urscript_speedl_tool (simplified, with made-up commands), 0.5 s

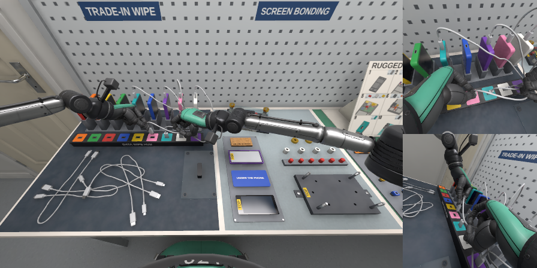R -82 398 369, -52 85 9, -71 -49 51, 0, tips 19 39 106, 21 51 108, 6 45 63, -10 43 56, -22 42 51. L -211 398 398, 59 80 -13, 8 -22 -97, 0, tips 15 -42 125, 18 -51 126, 6 -45 63, -10 -43 56, -22 -42 51. Base. Head 0 43. Camera 490, 0 74 67, 100 0 0

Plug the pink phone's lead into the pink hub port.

right: speedl(in_tool([-0.002, -0.003, 0.003, 0.00, 0.00, 0.00]), a=5)
right: rq_move(255)
right: set_thumb([0.000, 0.000, 0.000])
right: set_index([0.000, 0.000, 0.000])
right: set_middle([0.000, 0.000, 0.000])
right: set_ring([0.000, 0.000, 0.000])
right: set_little([0.000, 0.000, 0.000])
left: speedl(in_tool([0.000, 0.000, 0.003, 0.00, 0.00, 0.00]), a=5)
left: rq_move(255)
left: set_thumb([-0.002, 0.009, 0.002])
left: set_index([-0.003, -0.010, 0.004])
left: set_middle([0.000, 0.002, 0.004])
left: set_ring([0.001, 0.003, 0.005])
left: set_little([0.000, 0.003, 0.004])
set_base([0.000, 0.000, 0.000])
set_head([0.00, 0.00])
